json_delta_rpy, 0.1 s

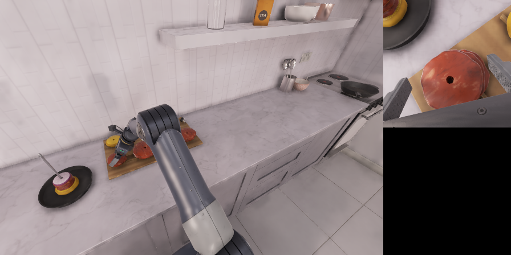R 676 213 78, 22 60 -77, 94 -35 -1, 109. Base. Camera 18 115 701, 69 -36 -63, -46 -89 0

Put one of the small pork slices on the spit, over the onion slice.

{"arm": {"position": {"x": -0.2, "y": 0.9, "z": -3.7}}}
